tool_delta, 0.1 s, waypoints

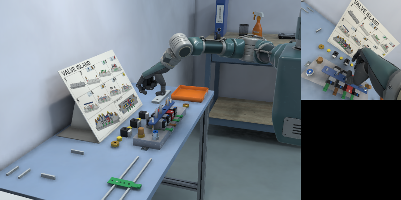R -1 404 1160, -2 100 -3, -93 -1 36, 20, tips 17 22 107, 17 72 108, 6 43 74, -10 40 66, -21 39 60. Base. Camera 556, 0 34 94, 100 1 0

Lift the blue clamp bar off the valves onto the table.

R500500499500500500503t500498500i500501500m500501500r500500500l500500500 B500500499
